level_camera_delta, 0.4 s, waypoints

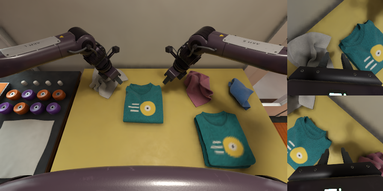R 128 548 466, -25 95 20, 69 3 73, 40. L -137 548 466, 26 94 21, 69 -2 -73, 40. Base. Head 0 56. Camera 1418, 0 83 55, 100 0 0

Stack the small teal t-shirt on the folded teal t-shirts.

R488510486487525502505 L514509486487475498505 B500500500
